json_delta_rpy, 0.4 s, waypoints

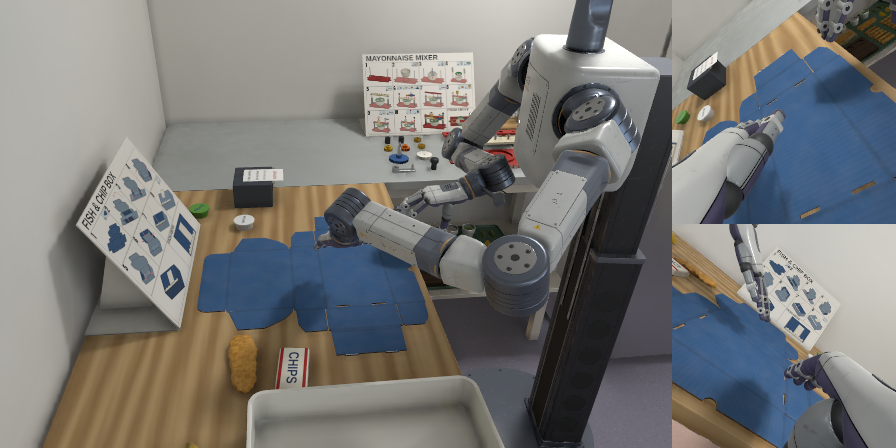R 337 -9 77, 40 6 -91, 90 14 41, 96, tips 15 -12 123, 21 106 124, 4 106 125, -13 107 122, -28 104 102. L 512 196 82, -5 7 -100, -24 97 8, 28, tips 55 -104 75, 27 -141 100, 5 -153 102, -18 -145 97, -39 -121 88. Base. Camera 498 1186 797, 4 -86 -51, -100 -5 1

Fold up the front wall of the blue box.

{"right": {"position": {"x": -0.1, "y": 0.0, "z": -0.1}, "thumb": {"thumb_x": -0.1, "thumb_y": 0.1, "thumb_z": 0.0}, "index": {"index_x": 0.0, "index_y": -0.1, "index_z": 0.0}, "ring": {"ring_x": 0.0, "ring_y": -0.1, "ring_z": 0.0}}, "left": {"position": {"x": 2.8, "y": -3.6, "z": -13.5}, "rotation": {"roll": 3.3, "pitch": -1.0, "yaw": -4.5}, "thumb": {"thumb_x": 0.8, "thumb_y": -0.1, "thumb_z": 0.2}, "index": {"index_x": -0.3, "index_y": -2.3, "index_z": -3.1}, "middle": {"middle_x": 0.1, "middle_y": -0.1, "middle_z": -0.2}, "ring": {"ring_x": 0.1, "ring_y": 0.2, "ring_z": 0.2}, "little": {"little_x": 0.1, "little_y": -1.1, "little_z": -2.2}}, "base": {"forward": 0.1, "left": -0.2, "turn_left": 0.0}}
